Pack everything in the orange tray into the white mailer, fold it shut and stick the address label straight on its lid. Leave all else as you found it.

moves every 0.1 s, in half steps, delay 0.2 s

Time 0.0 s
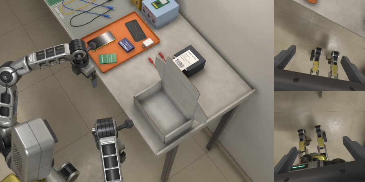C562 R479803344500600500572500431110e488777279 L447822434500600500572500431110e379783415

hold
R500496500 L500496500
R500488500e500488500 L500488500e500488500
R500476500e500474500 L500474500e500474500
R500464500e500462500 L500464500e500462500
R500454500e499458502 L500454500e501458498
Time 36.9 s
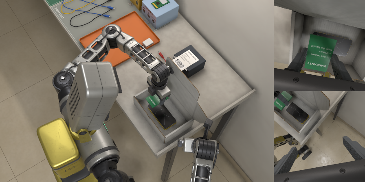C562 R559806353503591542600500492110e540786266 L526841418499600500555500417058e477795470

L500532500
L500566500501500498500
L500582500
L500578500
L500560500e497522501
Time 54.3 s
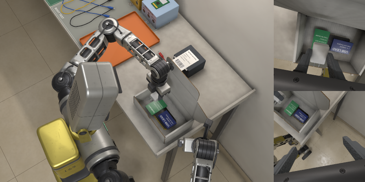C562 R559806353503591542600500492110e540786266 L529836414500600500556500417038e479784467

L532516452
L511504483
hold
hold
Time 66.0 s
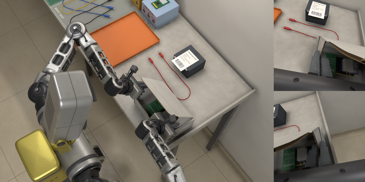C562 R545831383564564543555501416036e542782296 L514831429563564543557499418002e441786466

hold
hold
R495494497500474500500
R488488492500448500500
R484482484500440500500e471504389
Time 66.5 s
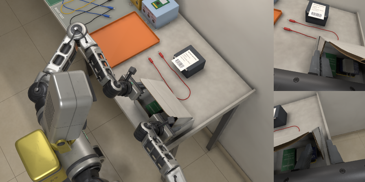C562 R545831383564564542555501416036e542782296 L514831429563564543557499418002e441786466

R483478479500440500500
R494482469500446500500
R510490461500452500500e452512410
R520496463501456503510
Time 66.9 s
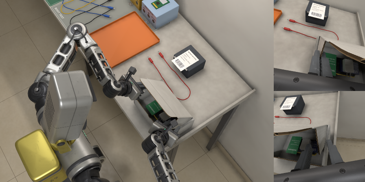C562 R542828380542565564583501445036e536783275 L514831429563564543557499418002e441786466

R529502479505462513500
R536512493509466523500e495530487
R537516506512470529514e512536511
R534516521515472539500e528540533
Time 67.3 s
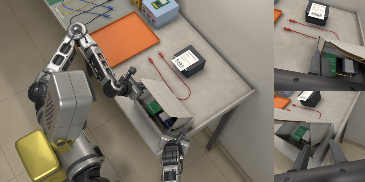C562 R545827373516564575596506474046e527787260 L513831429563564543557499418002e441786466

R533514534519474547513e537538552
R532516538520474549500
R535512541521474551514e541556583
R536510539521476551500e537570595
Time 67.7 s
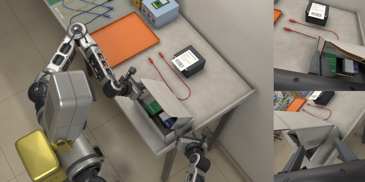C562 R554830376483555581594535496073e533795266 L513831429563564543557499418002e441786466

R536512536518478548513e526574602
R530510535514480543500e517568608
R524510536514482541504e507556615
R503510550510486531500e497548604
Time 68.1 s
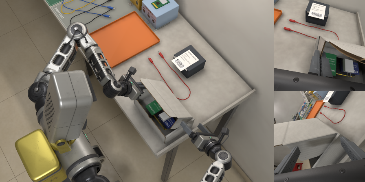C562 R561833385451530582573565520100e540809286 L513831429563564543557499418002e441786466

R475508570507490519500e489544584
R457508567503494509500e484542549
R452510550e486538514 L500502500500500500534
R465508527501500498500e491526496
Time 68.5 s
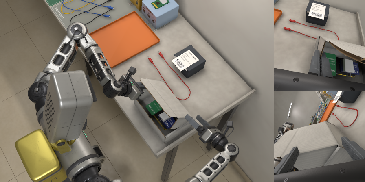C562 R561835396437510577553578533104e540820308 L513831429563564543557499418002e441786466

hold
hold
hold
hold
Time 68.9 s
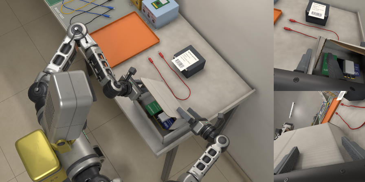C562 R554836403436509576552578535104e538825310 L513831429563564543557500418036e441787466

L474468478
L451438455499502502516
L463426434497502505500
L487430423494502508525e548442458
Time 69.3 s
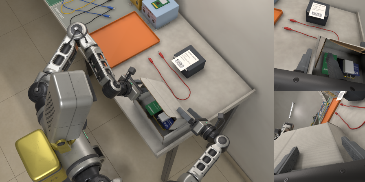C562 R554836403436509576552578535104e538825310 L511829428563565543557499418036e441785466

L502430415495504511500e551422443
L509432412494504513522e545420436
L529438418492504512500e547440430
L551446428492502512509
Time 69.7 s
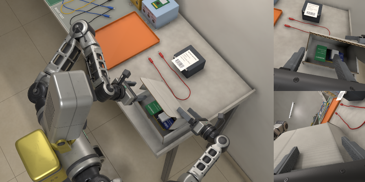C562 R554836403436509576552578535104e538825310 L507813412560569540555500417068e449772458

L562458448493502510500
L560468465497502505500
L537484484499500502500
hold
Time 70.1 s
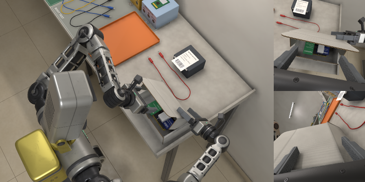C562 R554836403436509576552578535104e538825310 L516802396555576535554500416100e459763444

hold
L499500502
L502500501
L510506507
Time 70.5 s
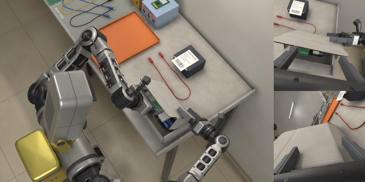C562 R554836403436509576552578535104e538825310 L520799394554577535554500416100e461762441

L515514510
L503522502499500497500
L487528491502500494500
L479534488503500495500
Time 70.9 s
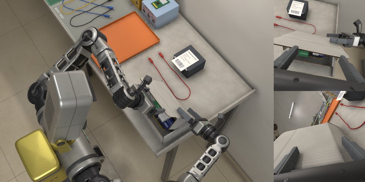C562 R554836403436509576552578535104e538825310 L522801395554577534554500416100e462764442

L482538490
L487540491501500498500
L488538492502500497500
L492538494502500497500
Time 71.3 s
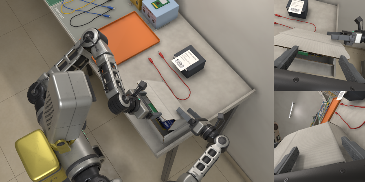C562 R554836402436509576552578535104e538825310 L519806393557574536554500416100e463765441

L498542499502500497500e507508497
L503550502502500497500
L507556504502500497500
L513560509502500497500
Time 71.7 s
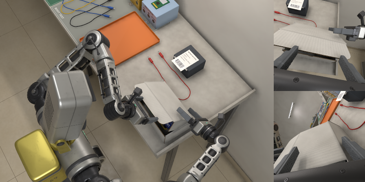C562 R555836403437509577553577534106e538825310 L515813391559572537554500416100e464767440

L515556510
L517550511501500498500
L522544515
L523538516
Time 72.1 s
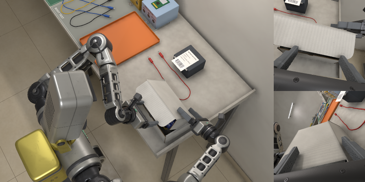C562 R555836403437509577553577534105e538825310 L517825392561570538553500415100e467773440

L520530513
L512518508
hold
hold
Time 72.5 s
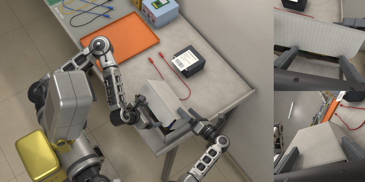C562 R555836403437509577553577535105e538825310 L522832395561569538553500415100e468777441

L500502500
R494502501500498500500 L502502501499500502500
R491504499500494493500 L506500502496500507500
R489506498503492485500e496508507 L509500504491500513500
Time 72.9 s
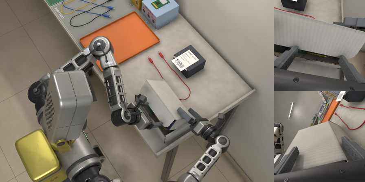C562 R555836403437509577553577535105e538825310 L522833395561569538553500415100e468777441

R489508495503490481500 L508510503490500515500
R490512493503490481500 L503520502490500515500
R490514493503490478500 L503526502492500512500e499510504
R489516495503490478500 L503524502494500508500
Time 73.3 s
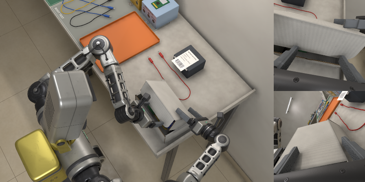C562 R554836402435514575559571538105e538826311 L523834395556576534553500415100e467778443

R490514493502492479500 L502518501496500507500
R492514494502492479500 L502514501497500505500
R492514494501492481500 L500512500499500504500
R492514494502494482500 L498512499499500504500
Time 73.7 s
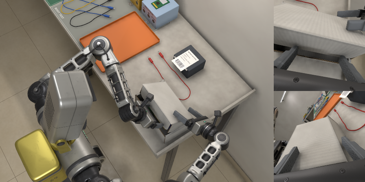C562 R552838401434522572567560544105e538825310 L523839395550581530553499415100e467780444

R493514496502494482500 L498510499498500503500
R493516496501494481500 L498508499498500503500
R493516496499494480500 L497508501498500503500
R493516496501494481500 L497506498498500503500
